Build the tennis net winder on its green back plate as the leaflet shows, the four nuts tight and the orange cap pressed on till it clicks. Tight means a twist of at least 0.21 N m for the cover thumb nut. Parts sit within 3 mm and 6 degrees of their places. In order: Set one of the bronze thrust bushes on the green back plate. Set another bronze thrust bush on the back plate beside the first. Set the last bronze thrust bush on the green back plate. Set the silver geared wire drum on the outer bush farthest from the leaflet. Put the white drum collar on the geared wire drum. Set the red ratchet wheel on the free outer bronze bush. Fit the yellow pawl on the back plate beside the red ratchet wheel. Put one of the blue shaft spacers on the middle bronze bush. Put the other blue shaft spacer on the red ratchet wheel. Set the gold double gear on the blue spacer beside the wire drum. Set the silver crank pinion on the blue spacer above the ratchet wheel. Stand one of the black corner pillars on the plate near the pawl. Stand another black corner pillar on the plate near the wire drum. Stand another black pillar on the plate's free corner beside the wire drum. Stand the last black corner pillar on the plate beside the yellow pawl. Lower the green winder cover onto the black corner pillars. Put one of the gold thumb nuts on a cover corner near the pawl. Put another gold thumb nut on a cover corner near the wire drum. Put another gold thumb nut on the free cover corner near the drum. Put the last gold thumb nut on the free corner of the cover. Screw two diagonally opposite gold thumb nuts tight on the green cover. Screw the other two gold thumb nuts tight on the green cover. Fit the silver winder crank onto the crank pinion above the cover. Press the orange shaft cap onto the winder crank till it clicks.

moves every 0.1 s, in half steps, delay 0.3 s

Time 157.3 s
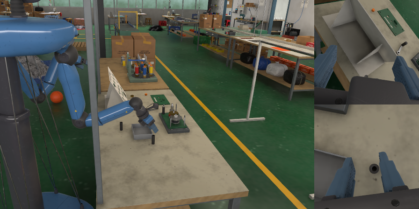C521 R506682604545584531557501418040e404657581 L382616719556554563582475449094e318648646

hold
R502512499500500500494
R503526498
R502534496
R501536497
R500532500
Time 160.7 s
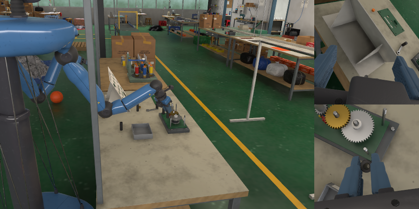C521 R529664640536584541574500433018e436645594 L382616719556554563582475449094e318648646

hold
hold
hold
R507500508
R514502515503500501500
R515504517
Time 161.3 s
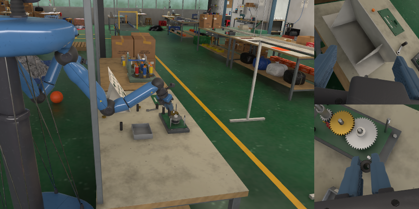C521 R530662643536584541575500434018e439643596 L382616719556554563582475449094e318648646

R513508513
R507510508
R502510503
R500510500
R499508498
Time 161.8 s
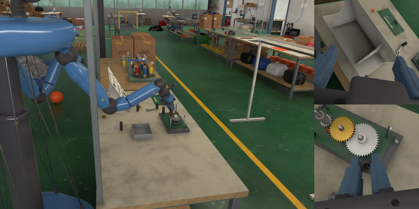C521 R534664647536584542575501434018e441641597 L382616719556554563582475449094e318648646

hold
hold
hold
R500516500
R500536500
R498548501
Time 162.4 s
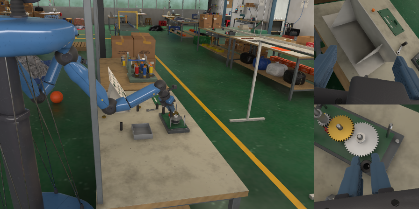C521 R534666647536584542575501434018e441642597 L382616719556554563582475449094e318648646

R498552501
R500554500
R499548498
R499536498
R500522500
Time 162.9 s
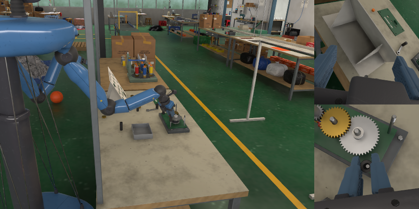C521 R534676647535584542575501434018e439643597 L382616719556554563582475449094e318648646

R500510500
hold
hold
R499500498500498500515
R499500498500498500507
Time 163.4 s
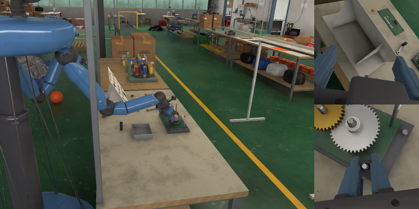C521 R534685647536583542575501434018e438644596 L382616719556554563582475449094e318648646

hold
hold
R500500500
hold
R500488500
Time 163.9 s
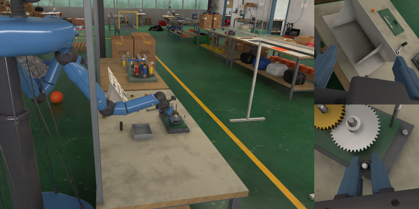C521 R534685647535583542576501435026e438644596 L382616719556554563582475449094e318648646

R500470500
R496448505
R489432513498498501500
R474440534498492501516
R451468562498484501500
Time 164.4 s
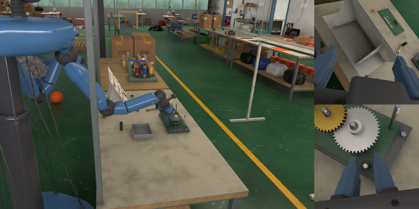C521 R534680647535583542576501435025e438644596 L382616719556554563582475449094e318648646

R437492581497480502500
R433506586497480502500
R433512586498480501500
R433514586501480502500
R434514584501480502500
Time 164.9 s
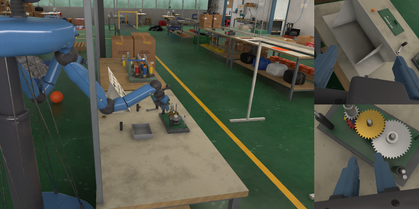C521 R522671662529585544583500445034e437643601 L382616719556554563582475449094e318648646

R433514583500480500500
R432514584500480500500
R433514586501480502500
R433512586501478502500
R434512584502478499500
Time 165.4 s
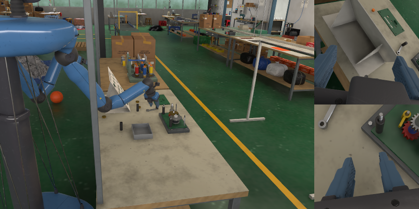C521 R504675686520585548592500462041e431644609 L382616719556554563582475449094e318648646

R433514583502480499500
R432514584503480501500
R436512579504482500500
R443510572504484500500
R454508559503486501500
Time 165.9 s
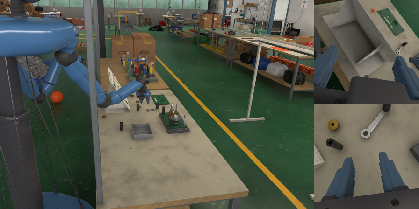C521 R485679710510585552598500481041e428641619 L382616719556554563582475449094e318648646

R467504541502490499500
R481504523502494499500
hold
hold
R499498498
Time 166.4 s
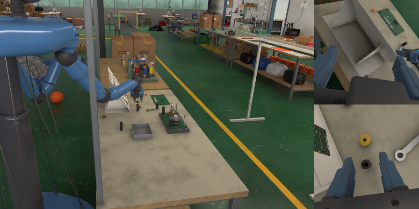C521 R473682726503584555600500493041e426637628 L382616719556554563582475449094e318648646

hold
R500506500500500500494
R500520500
R499530498500498500500
R497536499
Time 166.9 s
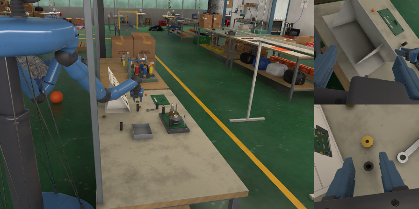C521 R472682727503583555600500494041e425637628 L382616719556554563582475449094e318648646

R500534500
R500528500
R499518498
hold
hold
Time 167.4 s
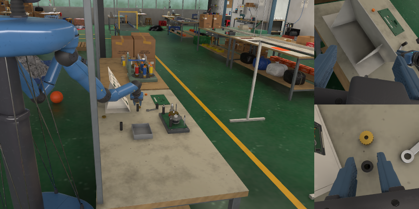C521 R472691727502584555600500495035e426636629 L382616719556554563582475449094e318648646

R500498500500500500465
hold
hold
hold
hold
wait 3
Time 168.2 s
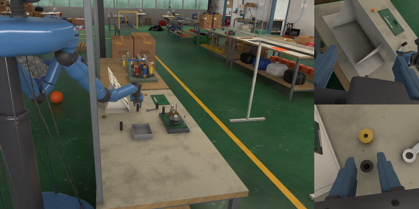C521 R472692727502584555600500495035e426636629 L382616719556554563582475449094e318648646

hold
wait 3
R501482497
R508464493500502500500
R527456474498510501500
R546456456497516502500
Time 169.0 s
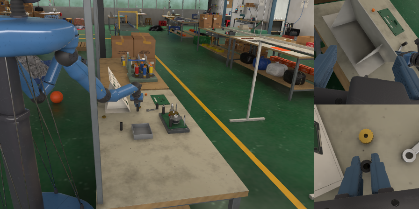C521 R472692727502584555600500495017e426636629 L382616719556554563582475449094e318648646

R562462441496520500500
R572470433496522500500
R574474429497524502500
R576474428496524500500
R574476429496524500500
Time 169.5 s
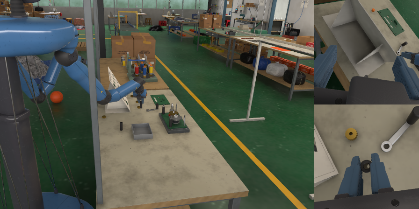C521 R481681718508585553599501484017e427638624 L382616719556554563582475449094e318648646

R575476431496524500500
R577474430497524499500
R576476428497526499500
R576476428499526498500
R576474428500524500500
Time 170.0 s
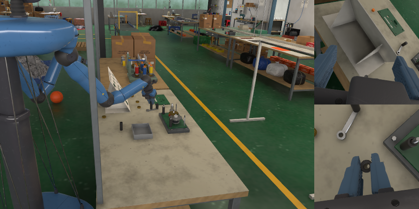C521 R502674698519586547592501462017e433639617 L382616719556554563582475449094e318648646

R574474429502524499500
R574474429501524497500
R574474429501524497500
R574474429501526497500
R576476428502526496500
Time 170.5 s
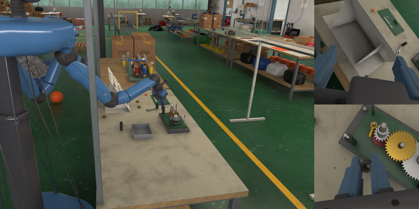C521 R523668678529586541581501441017e441637612 L382616719556554563582475449094e318648646

R575478431502524496500
R566486436503520498500
R557492444502518496500
R540506462502514496500
R524512478501508497500
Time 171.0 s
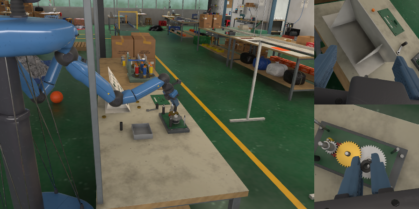C521 R543661658540585534565500424017e450633606 L382616719556554563582475449094e318648646

R510510489500504500500
hold
hold
hold
hold
